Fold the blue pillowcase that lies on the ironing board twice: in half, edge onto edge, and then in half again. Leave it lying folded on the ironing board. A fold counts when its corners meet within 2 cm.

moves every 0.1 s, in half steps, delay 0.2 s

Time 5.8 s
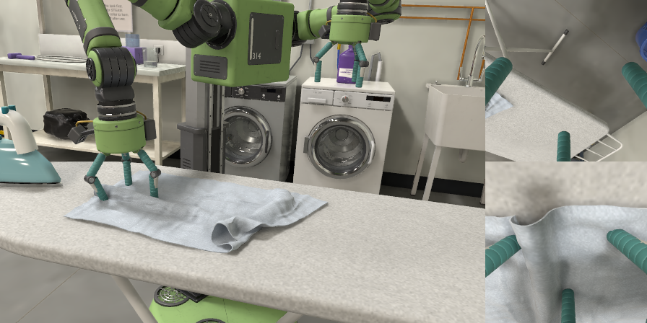C518 R449575416510599501478502597095e417470458 L557528476500600500564500577102e593481535

R493498474
R494500469
R496498473
R495492481
R496478489
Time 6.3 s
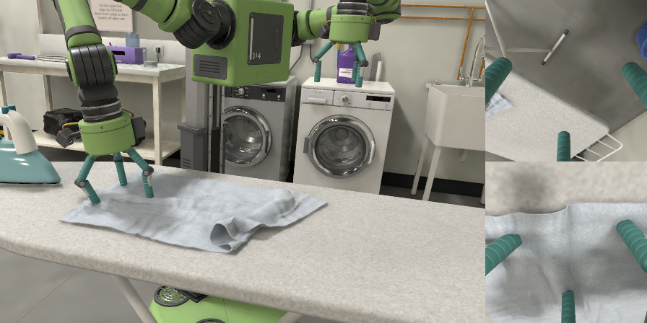C518 R448574412515599504477500597097e416473458 L557528476500600500564500577102e593481535

R502460494
R519444489500504500500
R539438483499506502500
R567438464499512504500
R587444449499518507500e534502461
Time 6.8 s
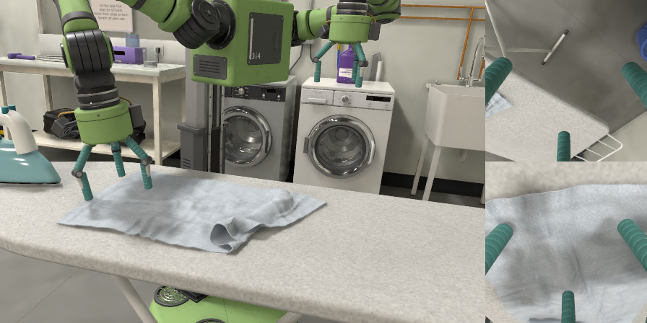C518 R450566409515599503479500598099e416471459 L557528476500600500564500577102e593481535

R603456436499524507500
R608470433499526507500
R603482439498524506500
R591488447496520505500e529598441
R580492454497516503500e523644449
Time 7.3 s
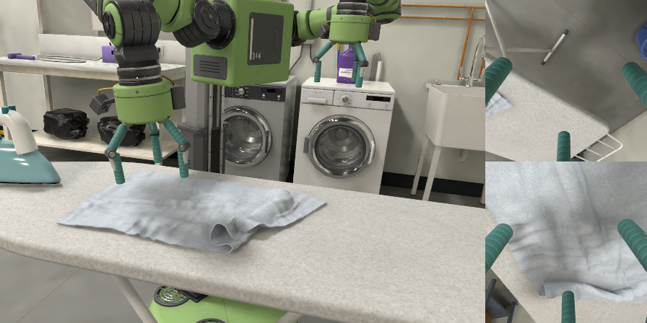C518 R470557397510599501493499600099e423477448 L557528476500600500564500577102e593481535

R572494458496514502500e532686457
R565498460497514500500e556688463
R564500464499512502500e580658467
R569500468499510502500e589604469
R572500474497506503500e591564470
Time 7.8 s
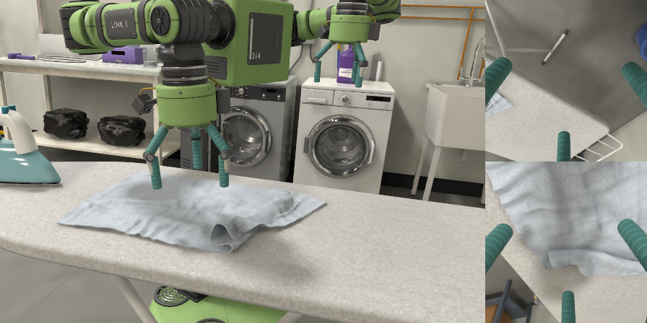C518 R485557388508600499504500600099e432510439 L557528476500600500564500577102e593481535

R570500477e580534474
R548498485
hold
hold
R501500498
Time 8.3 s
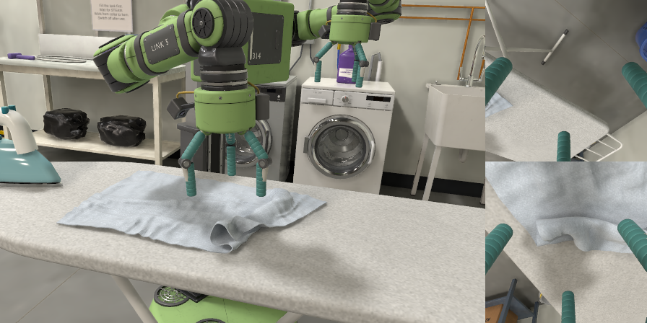C518 R497557384507600498507501600099e447519434 L557528476500600500564500577102e593481535

hold
R503500500500500500493
R515504504500504500500
R534508509500508500478
R563516517499514502500
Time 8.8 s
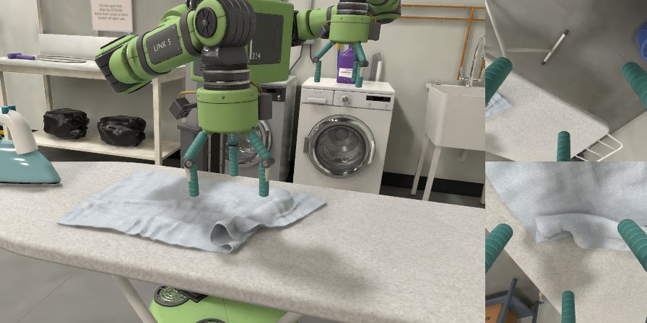C518 R497557384507600498507501600092e447519434 L557528476500600500564500577102e593481535

R588524524499520502482
R603538529499524502500
R606552528497524500495
R586558523497520500500
R557558515497514500500
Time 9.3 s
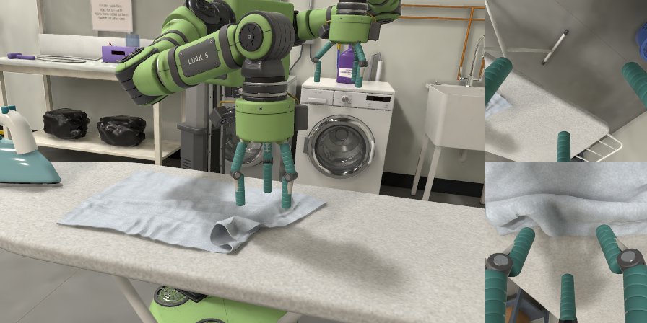C518 R514563389505600497521502598062e459525433 L557528476500600500564500577102e592481535

R529548508
R510538503
R503526503
R500518500
R503512500500496500500
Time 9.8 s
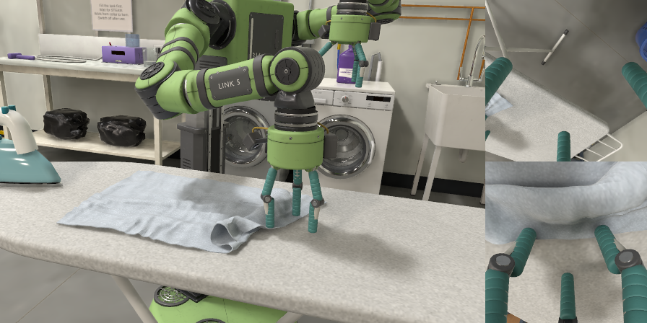C518 R522573391505600495527503596062e464530435 L557528476500600500564500577102e593481535

R508510499500492500500
R518510497500482500500
R531510494500472500503
R542510493500464500500
R549510493500458500500
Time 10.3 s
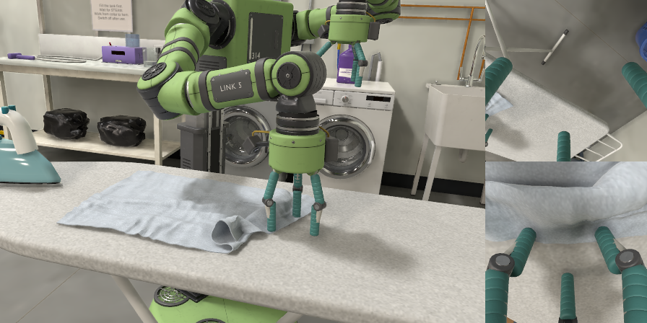C518 R523573391505600495519504598062e466530434 L556528476500600500564500577102e593481535

R552508493501456498500
R553508491500454497503
R552508490500456497500
R549508490500458497500
R542508493500464497500
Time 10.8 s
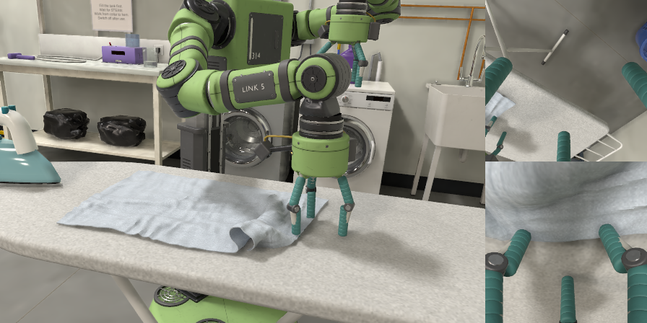C518 R533573389506600497489503599069e476528434 L557528476500600500564500577102e593481535

R533508493500472497500
R524502496498480499500
R514490498500488497497
R504472495
R492450488501500498490
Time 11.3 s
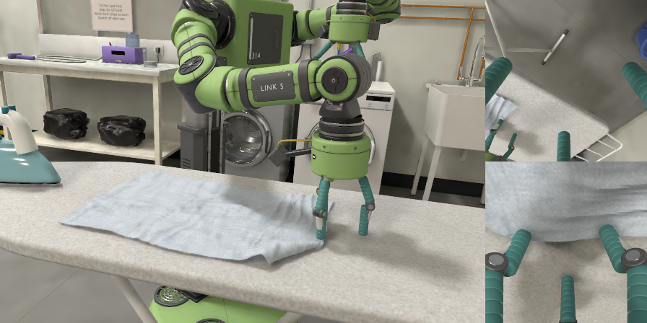C518 R539573388506600498471504596068e482526434 L557528476500600500564500577102e593481535

R476438473
R460438457501502498492
R445450441501504498500
R437462429501504498491
R432474422501506498500
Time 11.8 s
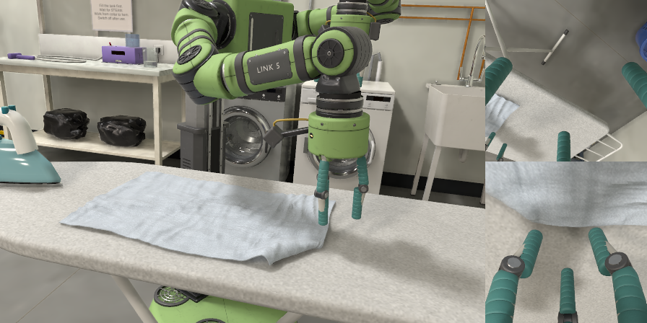C518 R534562382508600499471503596050e481520431 L557528476500600500564500577102e593481535

R430482421501504498495
R437488429501504498500
R446494439
R463498460500502500500
R479498478
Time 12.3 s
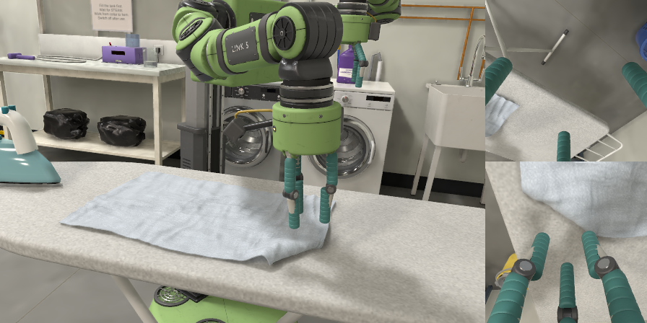C518 R520558367509600501474502597036e486508430 L557528476500600500564500577102e593481535

Re509486502
Re497500500
R498500499e491508498
hold
hold
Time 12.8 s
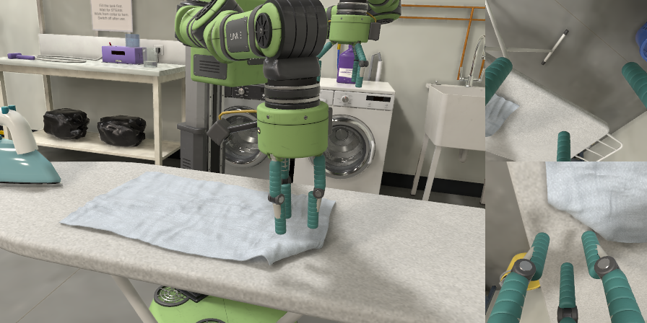C518 R517558364509600500475502597036e490502430 L557528476500600500564500577102e592481535

hold
hold
R499504502498510499507
R498506506497518497521
R494512511495530496500
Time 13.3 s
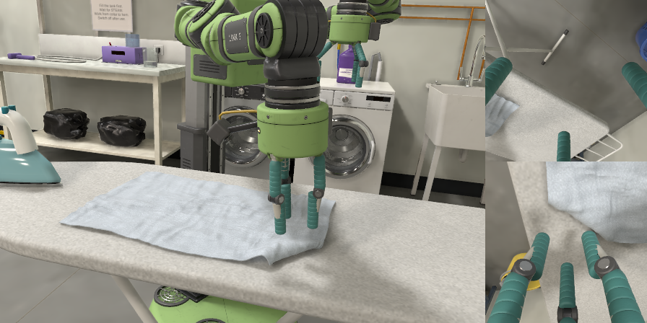C518 R517558364509600500476502597038e488504430 L557528476500600500564500577102e593481535

R490514515492538494515
R491516518492544494500
R491516521491546492515
R494520521492546491500
R492524519492546491516
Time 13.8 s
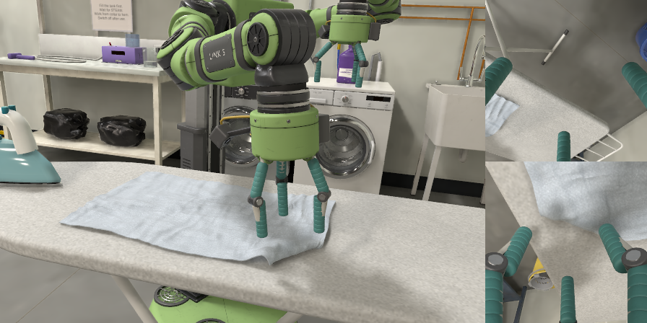C518 R516561367511599492502508600080e473517430 L557528476500600500564500577102e593481535

R492532519493546489500
R492540519493544489508
R492548517495536491500
R496548512498526493500
R498540506
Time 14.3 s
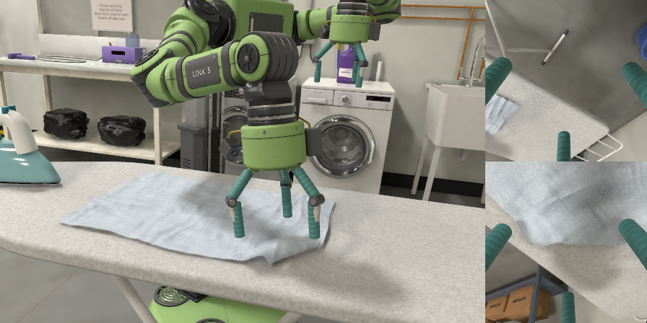C518 R514568371514597482534512593100e461525433 L557528476500600500564500577102e593481535

R499530502500506497500
R500522500
R499516502
R495510506
R490510512
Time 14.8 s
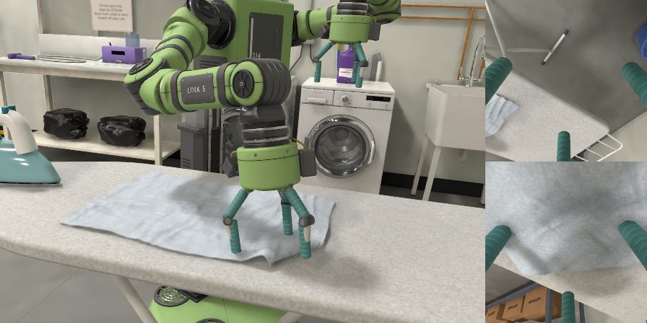C518 R514574372515597480540512591100e459528434 L557528476500600500564500577102e593481535

R483510525e462498506
R474510536
R464508545
R457508553
R455508556
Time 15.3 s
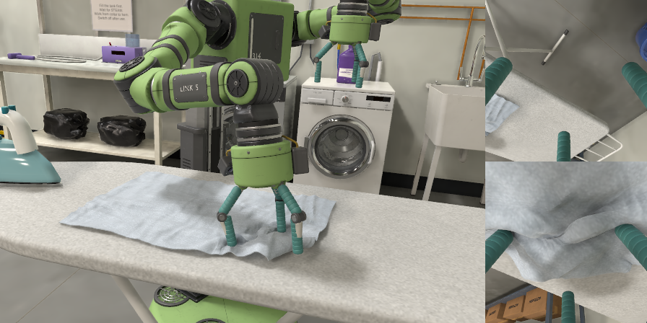C518 R510574376515597480541513591099e451528436 L557528476500600500564500577102e593481535

R457508557
R457506557
R459506557
R462506551
R468506546
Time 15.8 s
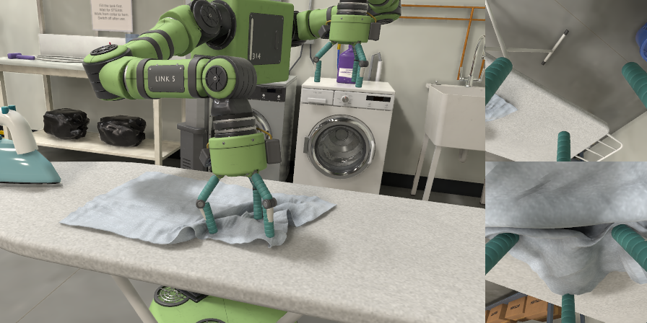C518 R502574387515597480541513590098e436521439 L557528476500600500564500577102e592481535

R474506536
R482506526
R489506517
hold
hold
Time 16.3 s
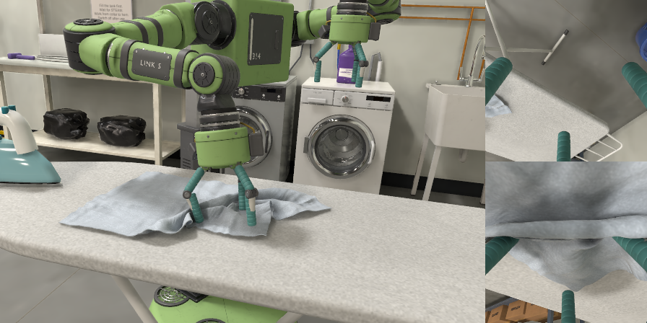C518 R497574394515597480540513591098e429511441 L557528476500600500564500577102e593481535

hold
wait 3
R500492500
R504478495502500501490
R514462483500502500490
R528452468498504499490
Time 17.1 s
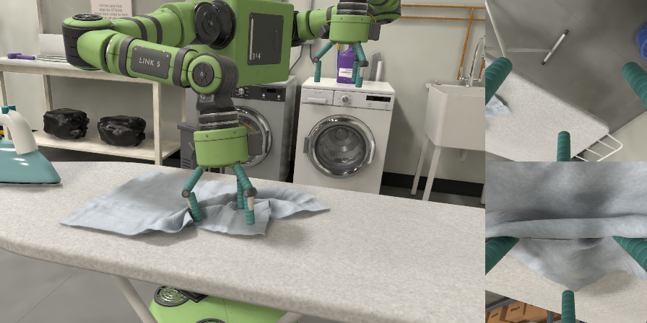C518 R497574395515597481540512591098e429510441 L557528476500600500564500577102e592481535

R550460448497508497460
R567474436495512496460
R562504445495512496460
R544528464496508499460
R521538483497504500475
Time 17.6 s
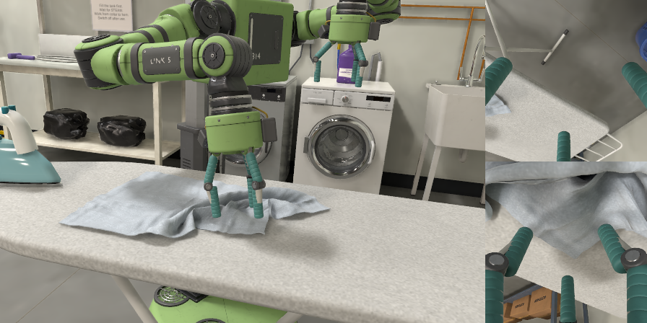C518 R505566386515596479545512588042e441523437 L557528476500600500564500577102e592481535

R507532495
R501522498
R500516500
R504510495
R508508486
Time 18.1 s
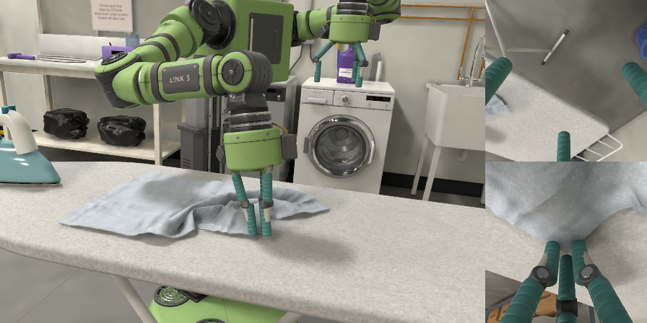C518 R509572383515596477547514587013e445527437 L557528476500600500564500577102e593481535

R518508474498500499500
R526508462
R534508451497500497500
R538508443
R540508440497500497500
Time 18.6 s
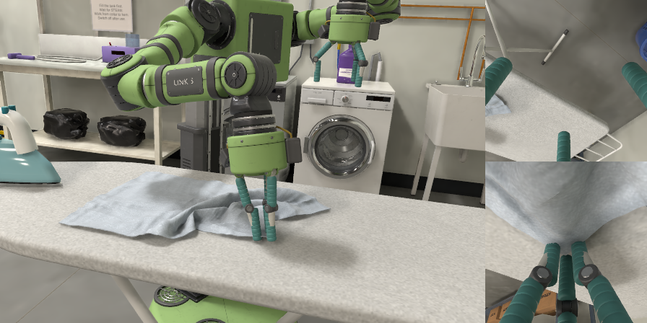C518 R512572379515596476547514587013e451528436 L557528476500600500564500577102e593481535

R542508439
R540508440496500499500
R541508443496500499500
R537508448496500499500
R532508454496500499500
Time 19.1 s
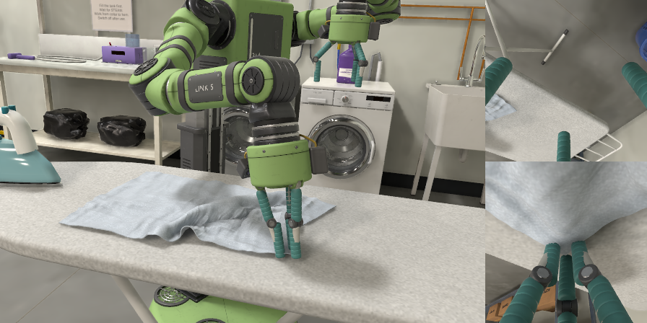C518 R519572367517595475548515587013e466528433 L557528476500600500564500577102e592481535

R524508463
R517506473
R511498483498500499500
R505484491498498499510
R496466502500492500500
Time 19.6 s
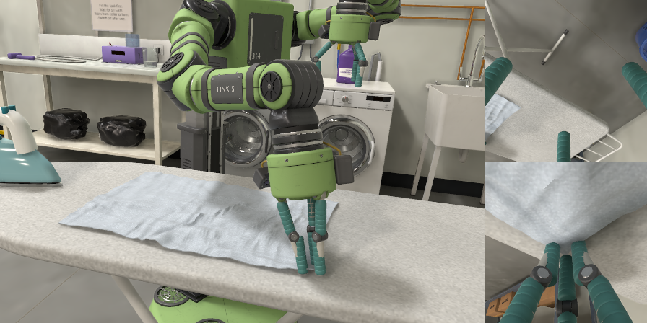C518 R525572360517595473548516586013e476524432 L557528476500600500564500577102e592481535

R486450512502482501515
R476450517503470503500
R473458517503460503503
R474470513503456503500
R475478508504454501503
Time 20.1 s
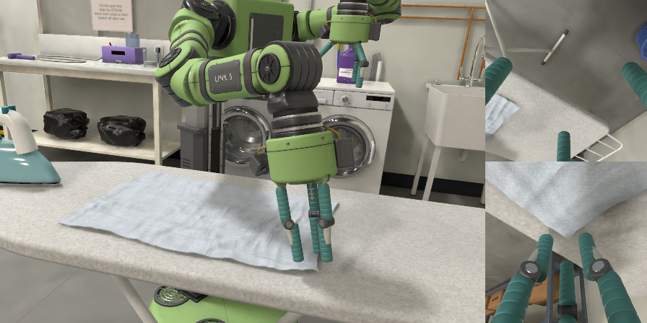C518 R523565361519595476537516591031e472522431 L557528476500600500564500577102e592481535

R477484507504454501500
R477486507504452501500
R478488508503452500500
R478490505501454498500
R481494505501460498500
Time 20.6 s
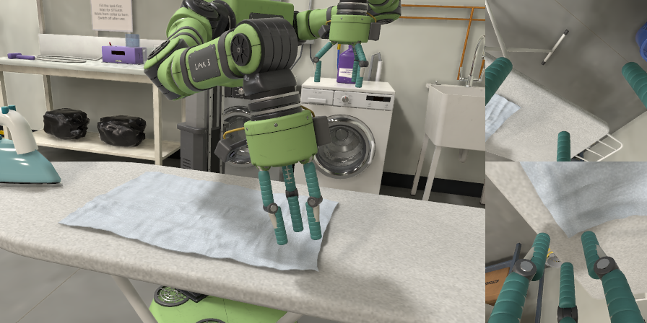C518 R518560363525596486505513599035e469519430 L557528476500600500564500577102e592481535

R486496502501468498503
R493498502501480498500
R496500502
hold
hold
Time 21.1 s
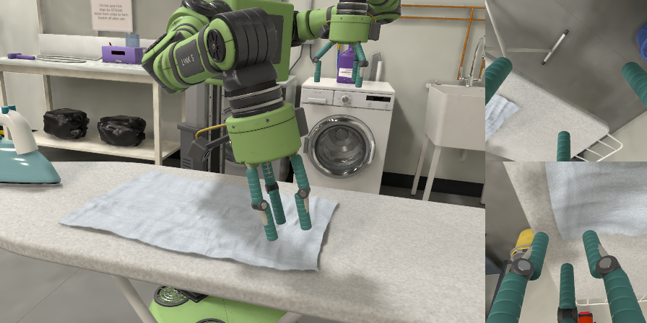C518 R515559363529596493481513597038e469517430 L557528476500600500564500577102e592481535

hold
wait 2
R508524496
R515546494
R519560492500502500500
R516558493
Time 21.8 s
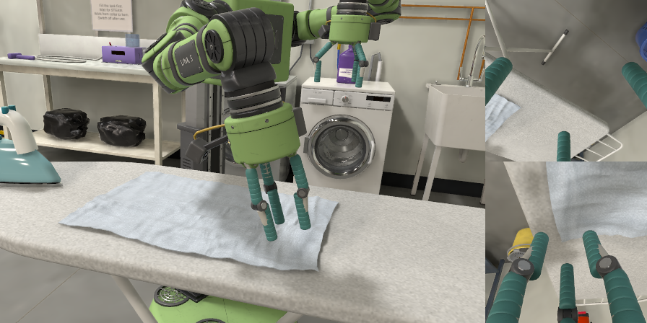C518 R515561363529596493481513597038e470517430 L557528476500600500564500577102e593481535

R511546496
R503532500
R500522500
R499516502500500500491
R500510503
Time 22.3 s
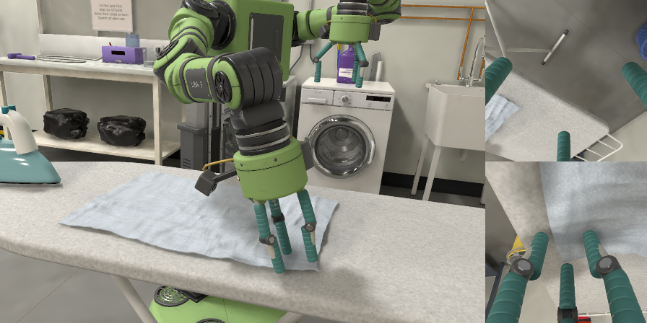C518 R518571362529596493481513597038e474520430 L557528476500600500564500577102e592481535

R499508507502500501485
R500508510503500500500
R498508512503500500490
R499510517504500498490
R498510519504500498495
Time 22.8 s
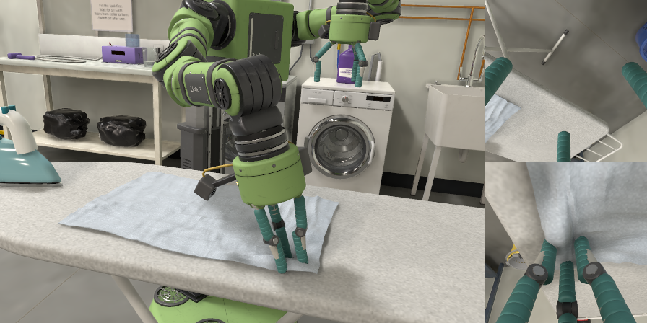C518 R517572363529596494481512598016e472521431 L557528476500600500564500577102e593481535

R497510516503498500495
hold
hold
hold
R499510504503500500490
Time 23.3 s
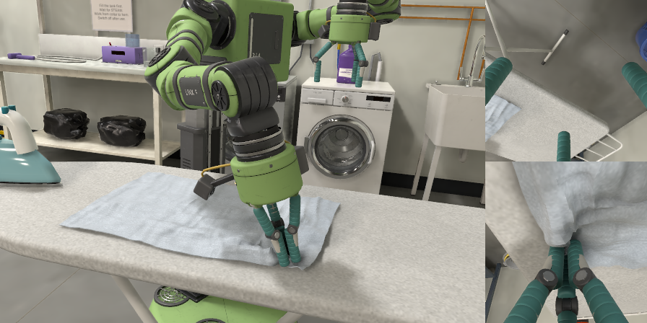C518 R517573366530595495481511597005e469523431 L557528476500600500564500577102e593481535

hold
hold
hold
R501496506
R503482512
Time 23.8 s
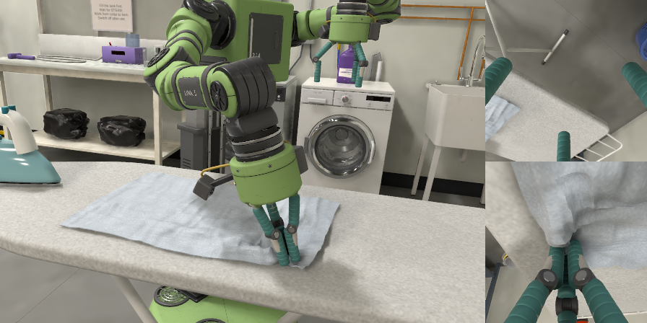C518 R517573366530595495481511598004e469523431 L557528476500600500564500577102e593481535

R508458525
R513436538
R518424561e453492501
R526422580
R532440597
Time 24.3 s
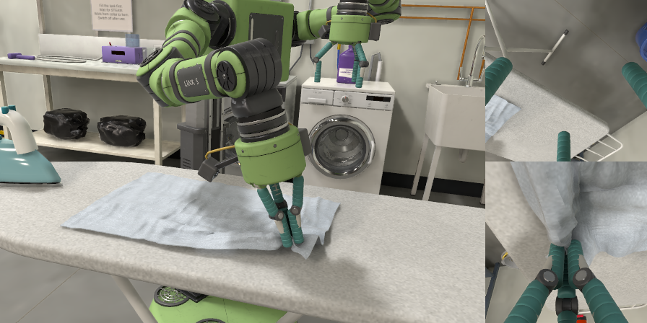C518 R519564372530595495481511598004e464523432 L557528476500600500564500577102e592481535

R538462610504500501500
R538494615
R538522615
R536550608
R532566600
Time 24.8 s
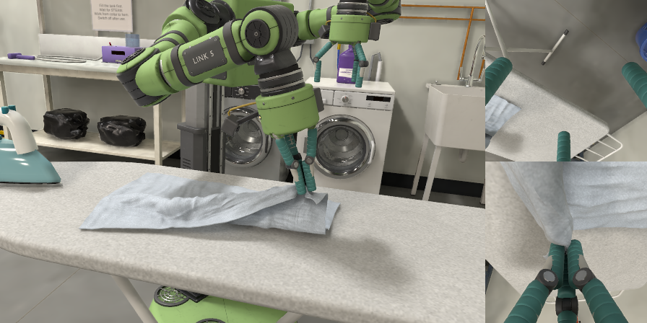C518 R526557394529596496481510598004e455525434 L557528476500600500564500577102e592481535

R528566584
R521558566503498500500
R517544547
R511532532
R508520519501500498500
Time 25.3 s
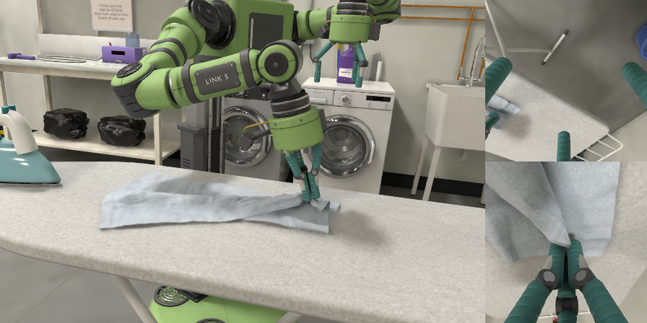C518 R532569410529596497481509598004e452532437 L557528476500600500564500577102e592481535

R504510511501500498510
R504502508
R504496511500500500522
R505486517
R505474517
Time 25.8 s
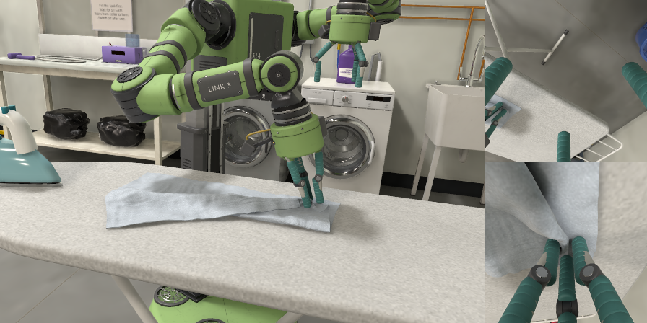C518 R533571413530595498481508598024e452533438 L557528476500600500564500577102e593481535

R505444504502506504500
R503422487505510509495
R503428467507518516500
R503456454510524523492
R504500447510528526500e568480483
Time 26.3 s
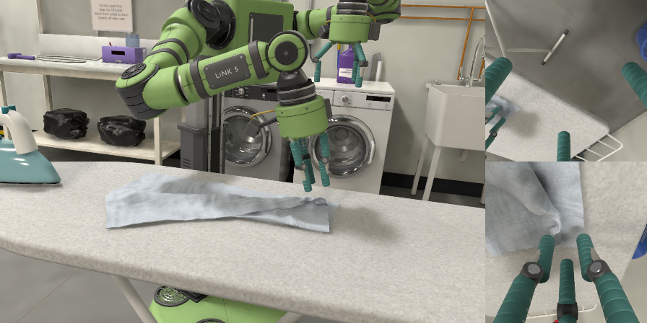C518 R534561413525597498485506599023e457530435 L557528476500600500564500577102e592481535

R504536447508528525496
R501564460505522519500
R502572476503514512500
R500562490
R501544498
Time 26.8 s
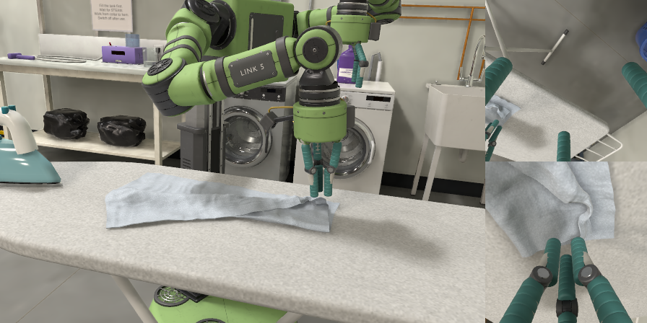C518 R534567404510600501502499600013e468529434 L557528476500600500564500577102e592481535

R507522503496502502500
R518508509495502503521
R526500513
R529500515496500502536
R527506514
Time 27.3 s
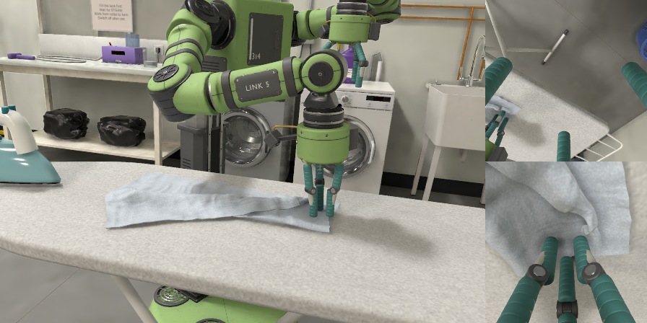C518 R537572405508600499504501600034e471531434 L557528476500600500564500577102e593481535

R527506514499500502530
R518496509
R509484505500500500509
R491464498500500500500
R473450492499502502493e480470487
